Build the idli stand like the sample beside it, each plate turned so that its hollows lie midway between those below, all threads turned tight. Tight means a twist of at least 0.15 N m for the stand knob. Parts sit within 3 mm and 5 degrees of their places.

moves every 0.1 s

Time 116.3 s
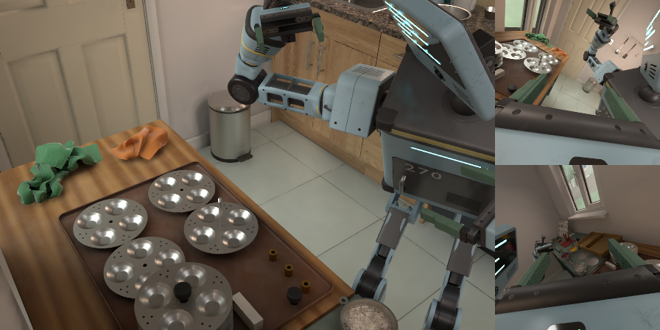C536 R522589476504506400401515497110e500654561 L582627405439515578573472563110e659680381

hold
Le508496496
Le519488491
Le526483488
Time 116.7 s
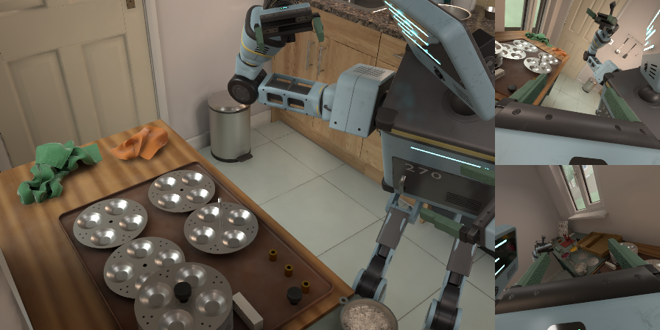C536 R522588476504506400401515497110e500654561 L582627405439515578573472563110e663678379

L501499500e525481489
Le525479490
Le523476491
L500500500e521477493
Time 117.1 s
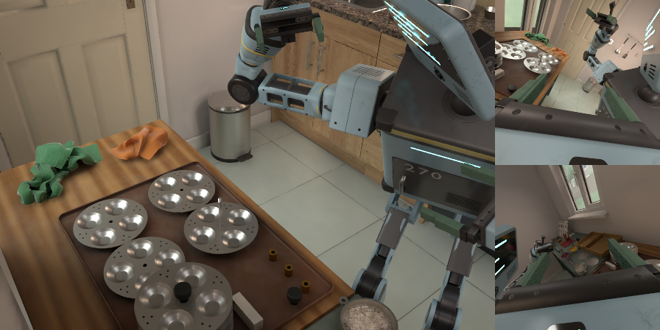C536 R522589476504506400401515497110e500654561 L582627405439515578573472563110e674669375

Le519477495
Le518476496
Le517477497
L500499500e515476498
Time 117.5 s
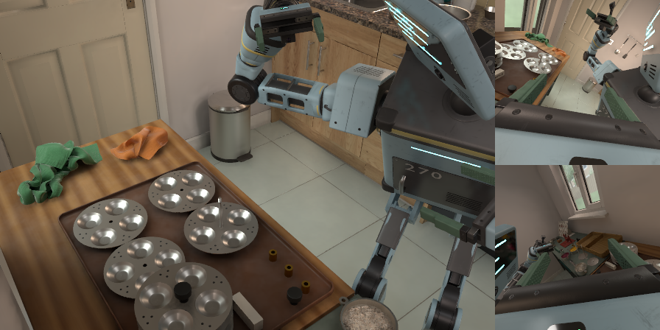C536 R522589476504506400401515497110e500654561 L582627405439515578572471563110e682658373

Le514476499
Le512476500
Le510480501
hold
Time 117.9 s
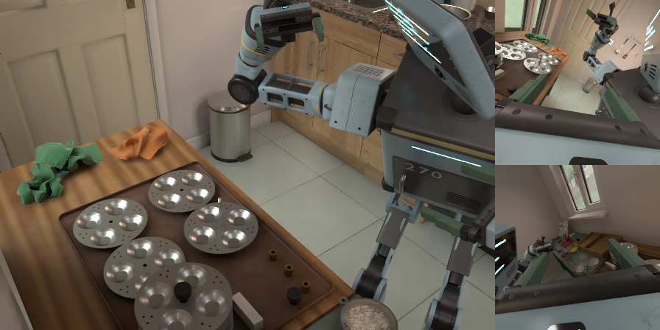C536 R522588476504506400401515497110e500654561 L582627405438515577572471563110e687648373

hold
hold
hold
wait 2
B501497498
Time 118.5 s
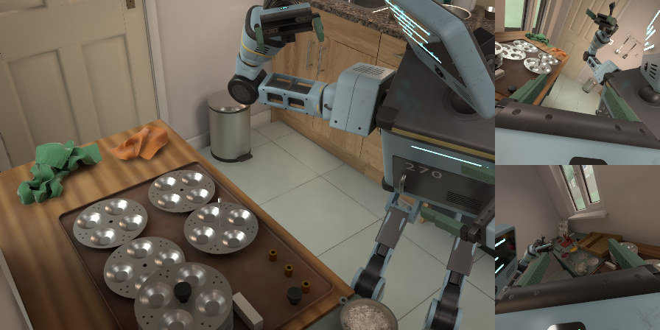C536 R522589476504506400401515497110e500654561 L582627405439515577572471563110e687648373

B503492496
B504488493
B505485491
B506482489
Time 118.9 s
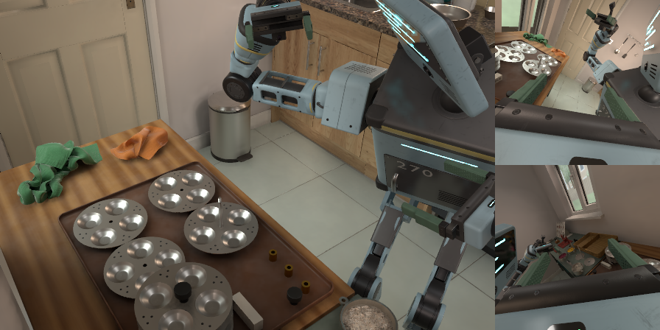C536 R516589480501506400401515500110e496654565 L574627408440515579574471561110e680648373

B507479488
B508476486
B509473484
B510470483
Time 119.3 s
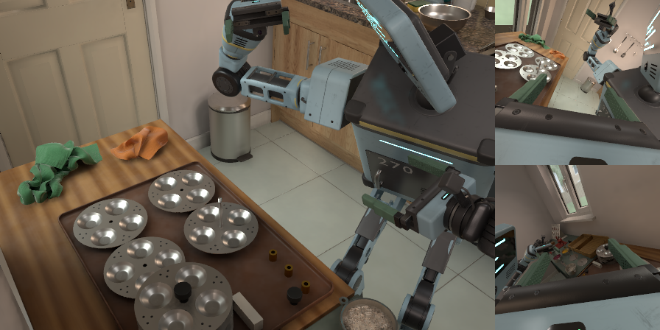C536 R503589489497506400401515504110e488654573 L558627414444515582576471558110e663648374

B511468482
B511466481
B511464480
B512463479
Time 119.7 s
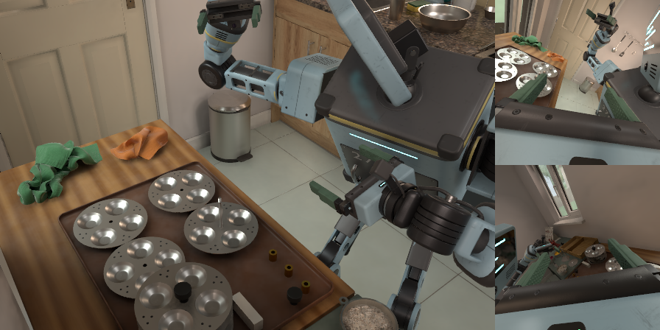C536 R486589501491506401402515510110e477654586 L537627422449515585580471553110e640648377

B512463478
B512462478
B512462478
B512463478
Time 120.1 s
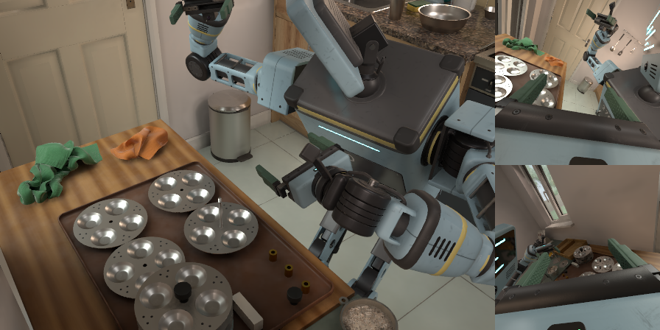C536 R469589516484506401403515517110e466654601 L514627434455515588583471547110e614648381

B512463479
B512464479
B511466480
B510468481
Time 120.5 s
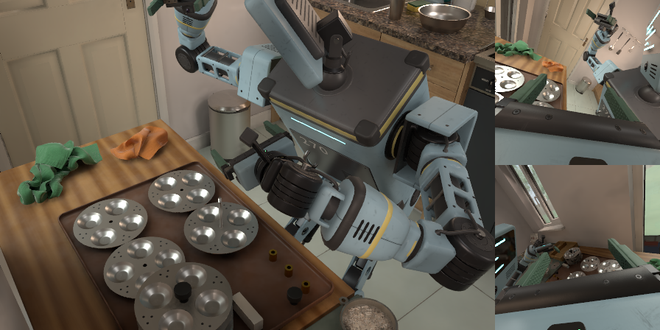C536 R455589528479506403404516522110e456654616 L496627444460515590586471543110e589648387

L501500500500500501500 B510470483
B510472484
B509475485
B507478487
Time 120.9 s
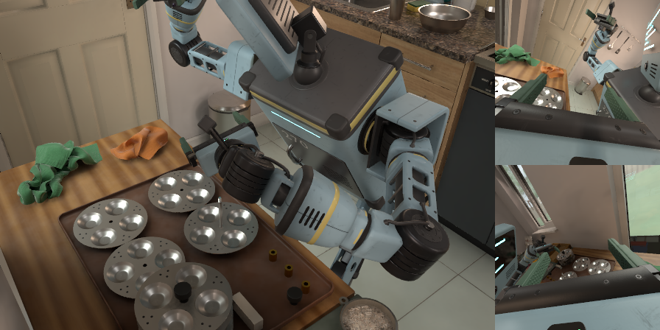C536 R443589542473506404405516528110e449654628 L478627456465515593588472538110e570648392

B506481489
B505484491
B504488493
B503492496
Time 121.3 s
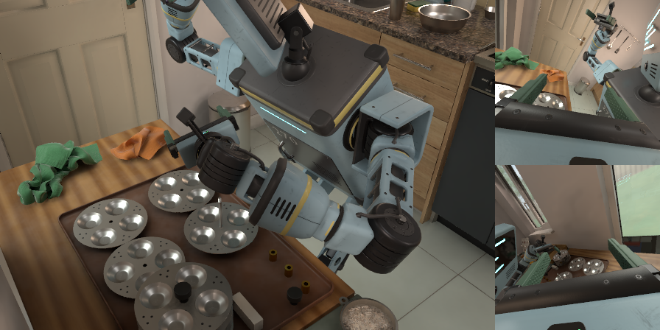C536 R437589549471506405406516530110e445654635 L470627462468515593589472535110e560648396

B502496498
hold
hold
hold
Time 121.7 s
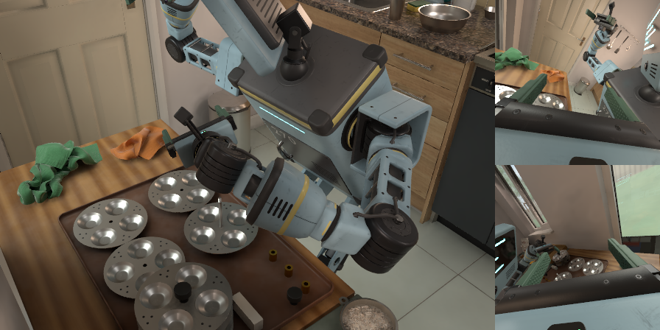C536 R437589549471506405406515530110e444654636 L470627462468515593589472535110e558648397

hold
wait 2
R499500500
R497501500
R495502500500500499500
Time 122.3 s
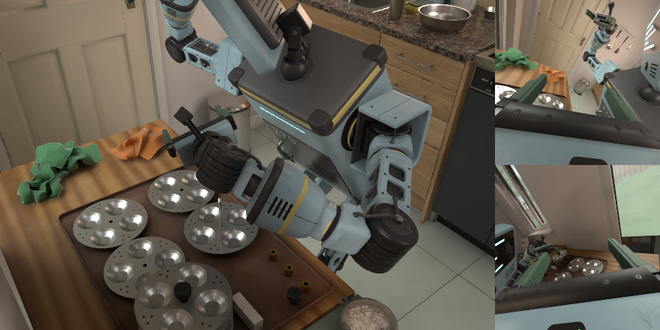C536 R436589549471506405406516530110e444654636 L470627462468515593589472535110e558648397

R493503501
R491504501500499498500
R488505500501499498500e495506495
R486506499501499498500
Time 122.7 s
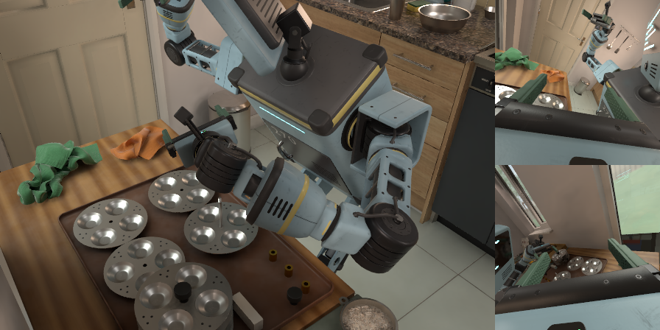C536 R431591549472508404406518529110e443656635 L470627462468515593589472535110e558648397

R485506499500499498500
R484509499501499498500
R483510498501498497500e495510494
R481512496501498497500e493510491
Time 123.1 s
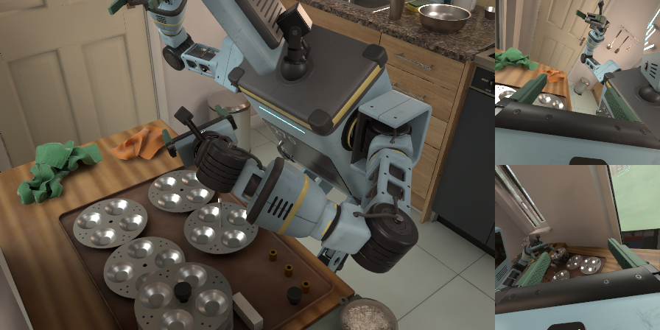C536 R424595548475510404406521527110e442660633 L470627462468515593589472535110e558648397

R480513494502498497500e492510490
R479515493502497497500e492510489
R479516491502496497500e492511489
R479519489502496497500e493510489
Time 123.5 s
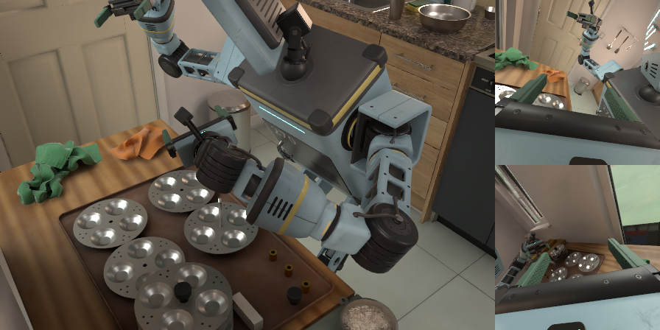C536 R414602545480514403406525523110e438664628 L470627462468515593589472535110e558648397

R480520486503495498500e492510488
R481521483503494498500e491509486
R482523479503494498500e490509483
R484524477504493498500e489508481
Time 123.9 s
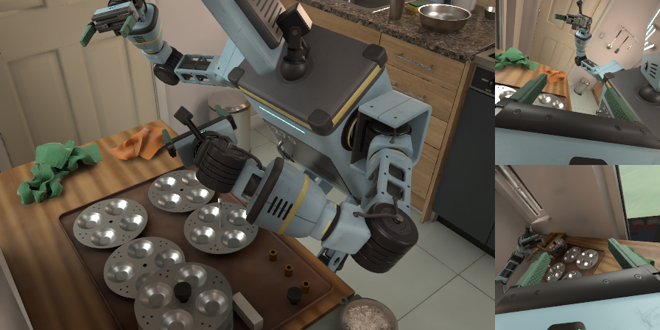C536 R406612537489519402405527516110e434668622 L470627462468515593589472535110e558648397

R486525474505492498500e489507481
R489526471505492499500e489505480
R491527468505491500500
R494527466506490501500
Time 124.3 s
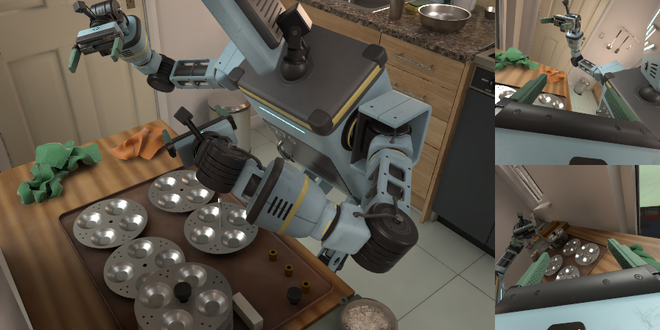C536 R401624523503527404404527504110e429671613 L470627462468515593589472535110e558648397

R497527465506490501500
R499527463507490502500e489499476
R502528463507489503500e490495478
R505527463507489503500e490495475
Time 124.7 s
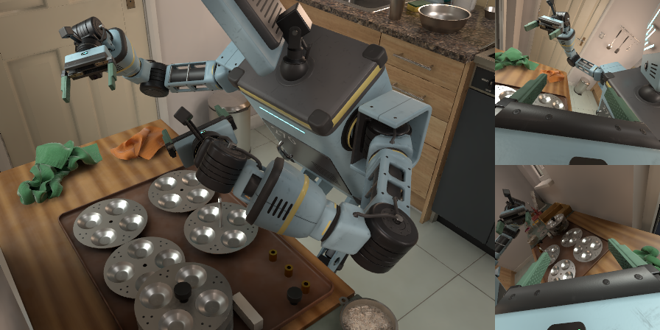C536 R401636507518537409403524491110e424670602 L470627462468515593589472535110e558648397

R507527464508489504500e490494473
R509527465509488505500e491491474
R510527466509488506500e492489475
R511527468509489507500e493488476
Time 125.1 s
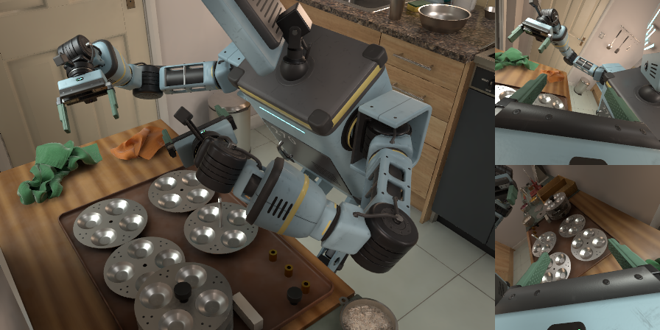C536 R404646493529549418404520478110e420667590 L470627462468515593589472535110e558648397

R511526471509489507500e494488476
R510525474509489507500e495486477
R509524477509490508500e496485478
R509523481509490508500e497485480
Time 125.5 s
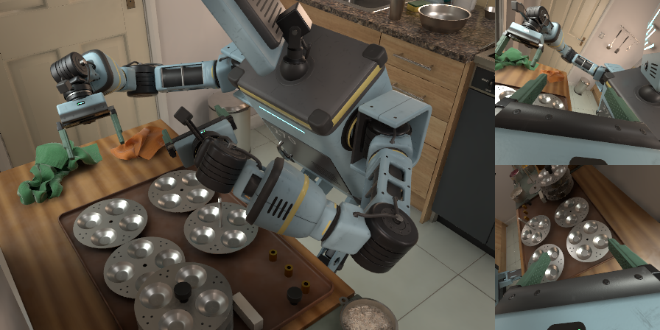C536 R409659480536566433408512463110e418661579 L470627462468515593589472535110e558648397

R508523484510490508500e498485480
R505521486510491509500e499483481
R503519489509492509500e499482482
R501518492509492508500e500483483
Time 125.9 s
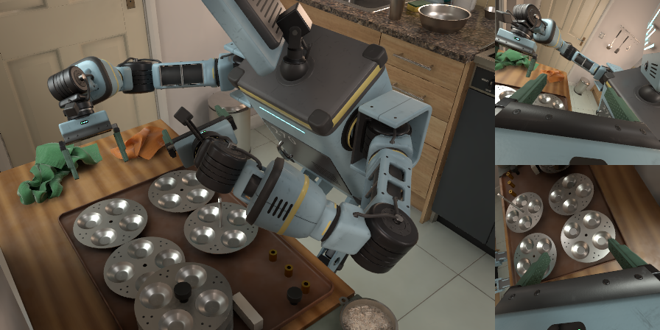C536 R411669474534579449413507452110e417653570 L470627462468515593589472535110e558648397

R499516494509493508500e501483485
R498513496508493509500e501482485
R496512498508494508500e502486487
R495511500508495507500e502487488
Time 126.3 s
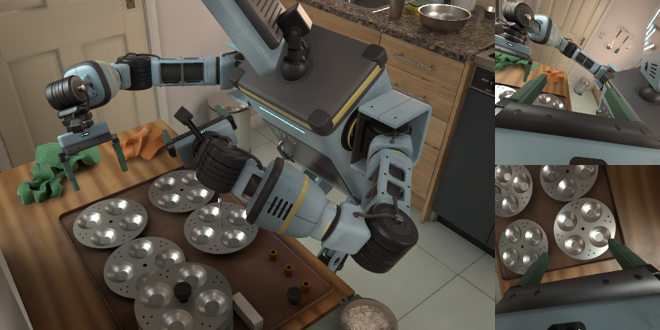C536 R410675473529588463417504444110e418646564 L470627462468515593589472535110e558648397

R494509500507495507500e503486491
R493506501506496507500e503486493
R494504502505497506500e502487493
R494506503505497505500e502490495
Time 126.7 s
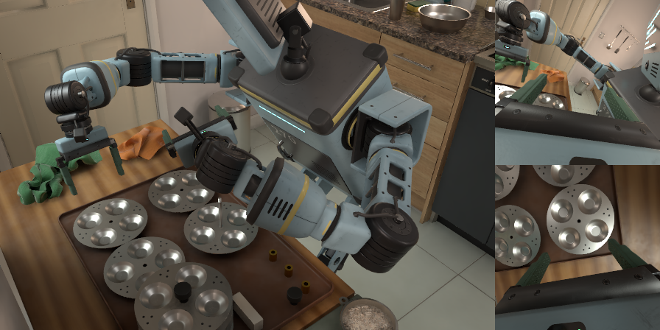C536 R407678473522594473421501439110e419640560 L470627462468515593589472535110e558648397

R494503502505497505500e502491493
R495501502504498504500e502494494
R496502502503499503500e502495497
R496501502502499502500e501495497
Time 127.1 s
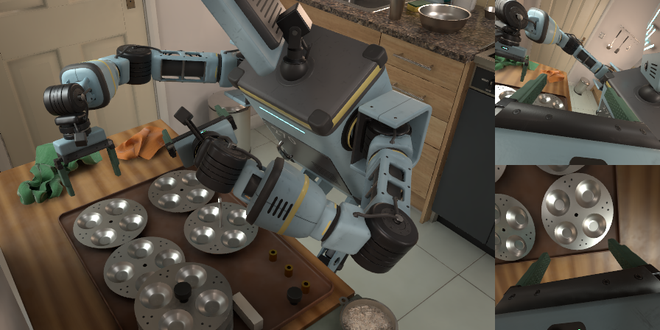C536 R405679474517596479422500437110e419637558 L470627462468515593589472535110e558648397

R498500501501499502500
R499501500501500501500
hold
hold
hold
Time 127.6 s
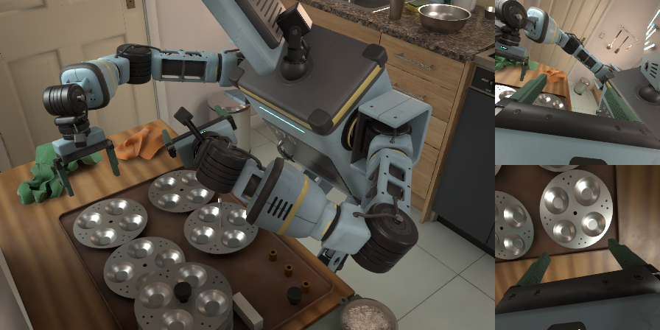C536 R405679474516597480423500437110e420637557 L470627462468515593589472535110e558648397

L504506497498498498496
L509513492495495496488
L515520488492492493500
L520526485489491491492
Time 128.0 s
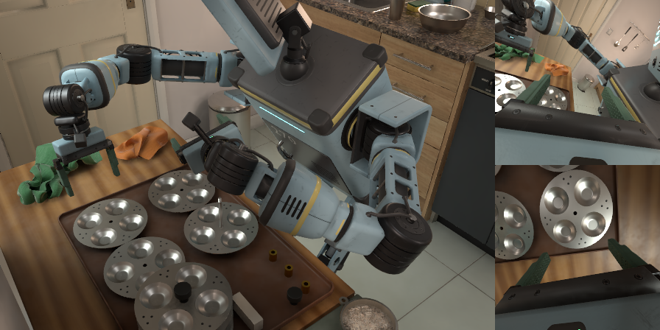C536 R405679474517597480423500437110e420637557 L473631460464521591586470541098e566647395

L521528483488490491500
L521529482488489491491
L522529482489489490500
L522528482489490490492
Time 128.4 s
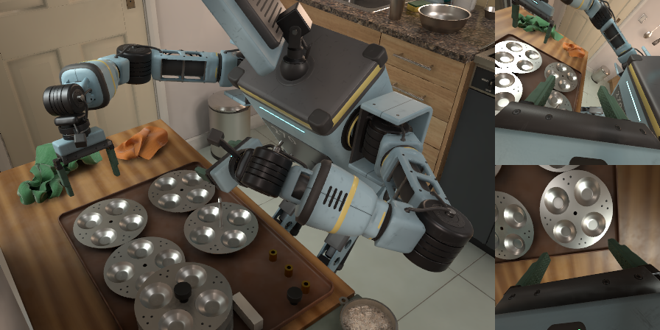C536 R405679474517597480423500437110e420637557 L483645451453544577571468562081e582643394

L522528483488490490500
L522529482488490490492
L522528482488490490500e527494504
L522528482488489490492e524493505
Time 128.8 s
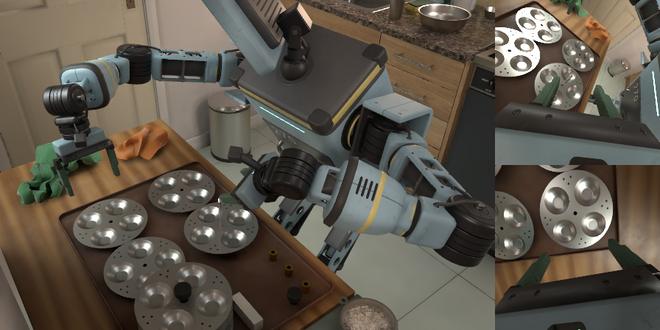C536 R405679474517597480423500437110e420637557 L492656444451561562558470576065e594641395

L523528481488489490500
L523528481489490490492
L523527481489490491500
L524527481488489491491
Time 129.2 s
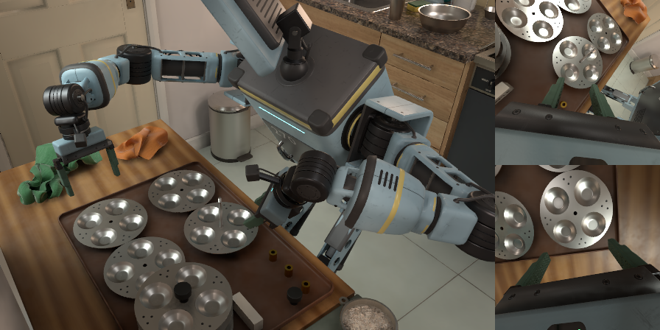C536 R405679474517597480423500437110e420637557 L503670435453579539538479590049e604641397

L524527482488489490500
L524527482488490490492
L524527481489490490500
L523525481489490490496
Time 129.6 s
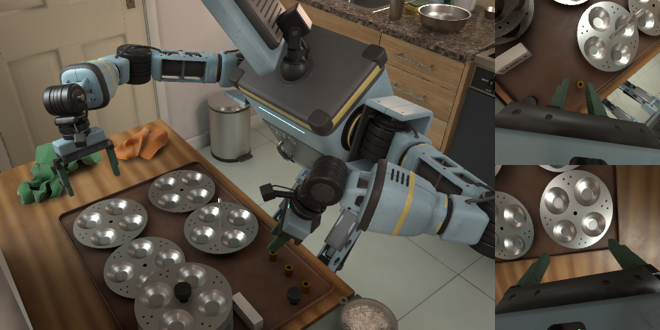C536 R405679474517597480423500437110e420637557 L514682426461590517521491597032e610643399

L519520485491492492500
L514514490494494495500
L507508495496497497500
hold
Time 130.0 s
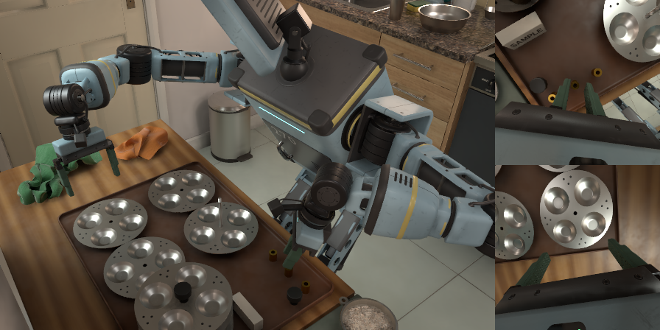C536 R405679474516597480423500437110e420637557 L520689421467594504511500599028e613645400

hold
hold
hold
L501505500
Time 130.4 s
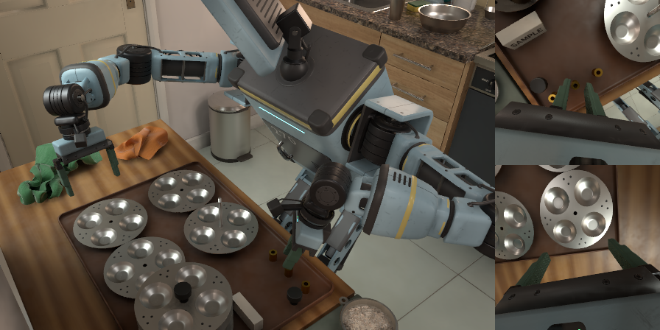C536 R405679474516597480423500437110e420637557 L520689421468595503511500599028e612645400

L501511499
L501517499
L501519499500499500500
L501515500
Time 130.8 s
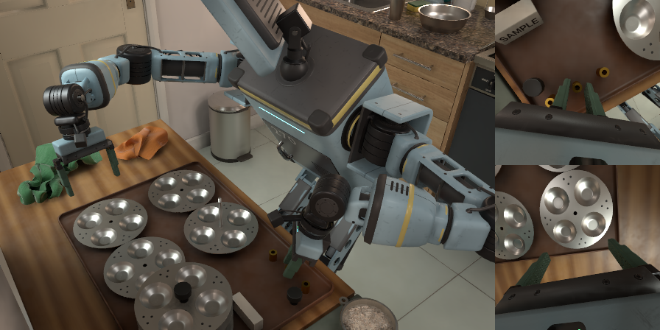C536 R405679474516597480423500437110e420637557 L521696421468595503510500599028e613647400

L500509500
L500504500
hold
hold
L500500500500500500472
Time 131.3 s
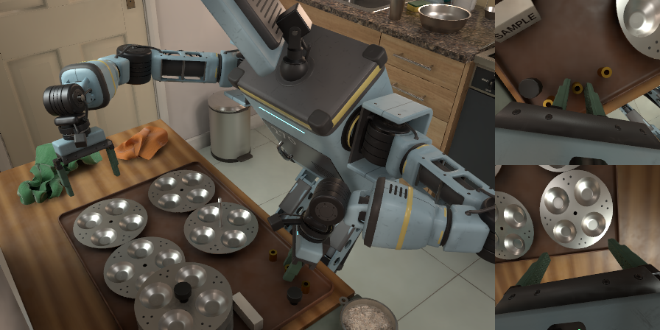C536 R405679474516597480423500437110e420637557 L521698421468595503510500599028e613647400

hold
hold
hold
L500499500
L500492500
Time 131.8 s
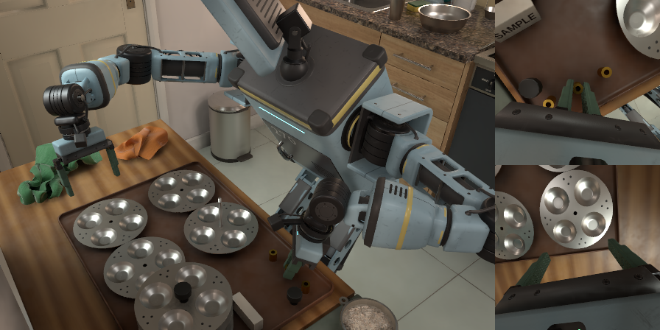C536 R405679474516597480423500437110e420637557 L521698421468595503510500599017e613647400

Re501500500 L500484500e500492500
L498475502500501500500
L493470506501502500500
L482470515501505500500
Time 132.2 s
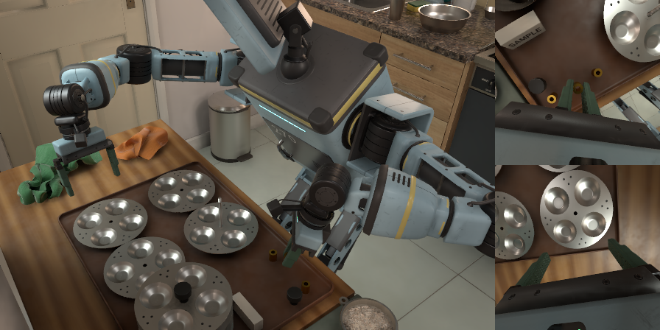C536 R405679474517597480423500437110e420637557 L519688422468595504512500599017e611644400

L471472524500508500500e461480489
L465474529500509500500
L463473530500510500500
L463474531500510500500
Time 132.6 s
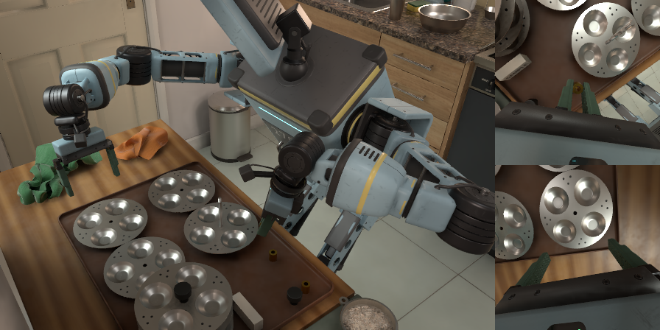C536 R405679474516597480423500437110e420637557 L505675434469595508525500597017e591635396

L463477531500510501500
L462481531500510501500e451482505
Re500496501 L463486531501509500500e452482509
L469492526500508500500
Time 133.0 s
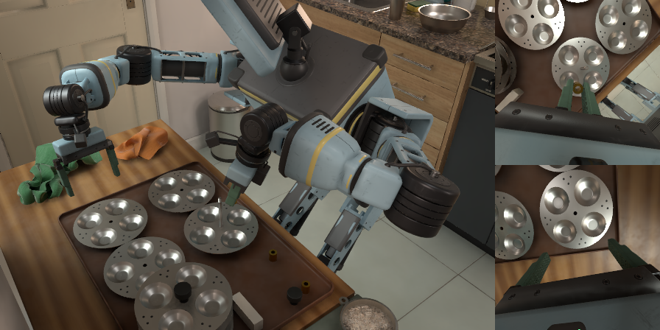C536 R405679474516597480423500437110e420637557 L489667448471595513539500592017e568626398

L478498518500506501500
L489500509
hold
hold
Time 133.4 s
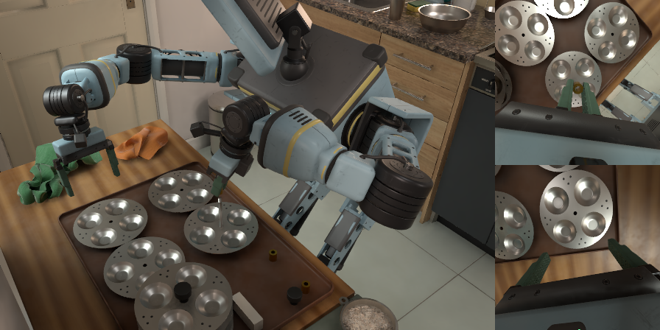C536 R405679474517597480423500437110e420636557 L483666453471595514544500590017e561625400

L500500500
hold
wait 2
L501502499
L501505498
